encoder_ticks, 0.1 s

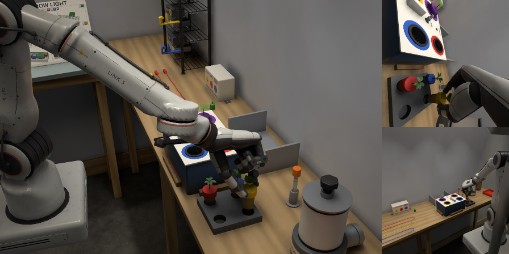R joints 27 4 122 -110 -32 61, 607 -181 105, 32 -37 -87, 76 66 0, 17, tips 22 40 177, 22 95 178, 9 61 96, -14 58 85, -30 58 77. Torso joints 470. Base. Camera 303 -970 800, 17 83 -52, 97 -22 -3
2350,2091,3434,795,1687,2738,17,22,40,177,22,95,178,9,61,96,-14,58,85,-30,58,77,470,0,0,2048

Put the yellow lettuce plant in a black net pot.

2345,2044,3413,712,1628,2856,2,22,47,175,23,87,177,9,61,92,-14,58,83,-30,58,75,470,0,0,2048
